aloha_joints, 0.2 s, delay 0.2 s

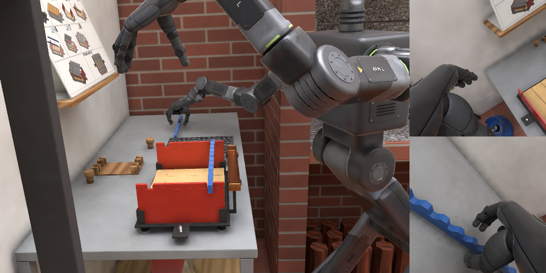R joints 9 51 54 48 50 -58 -55, 303 -827 855, 11 -22 -97, 93 -32 17, 48, tips 15 15 124, 24 78 125, 6 78 126, -10 40 66, -21 39 59. L joints 94 25 -39 69 72 -102 16, 561 156 1268, -11 -16 -98, -90 43 3, 96, tips 15 12 123, 21 -106 124, 4 -106 125, -13 -107 122, -28 -104 102. Torso joints 325. Base. Camera 693 914 1364, -27 -91 -31, -95 30 -5
[1.641, 0.438, -0.677, 1.207, 1.248, -1.789, 0.275, 1.00, 0.015, 0.012, 0.123, 0.021, -0.106, 0.124, 0.004, -0.106, 0.125, -0.013, -0.107, 0.122, -0.028, -0.104, 0.102, 0.164, 0.890, 0.942, 0.844, 0.872, -1.015, -0.967, 0.50, 0.015, 0.015, 0.124, 0.024, 0.078, 0.125, 0.006, 0.078, 0.126, -0.010, 0.040, 0.066, -0.021, 0.039, 0.059, 0.325, 0.000, 0.000, 0.000]

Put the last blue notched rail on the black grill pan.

[1.641, 0.438, -0.677, 1.207, 1.248, -1.789, 0.275, 1.00, 0.015, 0.012, 0.123, 0.021, -0.106, 0.124, 0.004, -0.106, 0.125, -0.013, -0.107, 0.122, -0.028, -0.104, 0.102, 0.179, 0.882, 0.933, 0.801, 0.886, -0.987, -1.011, 0.50, 0.015, 0.015, 0.124, 0.024, 0.078, 0.125, 0.006, 0.078, 0.126, -0.010, 0.041, 0.066, -0.021, 0.039, 0.059, 0.325, 0.000, 0.000, 0.000]
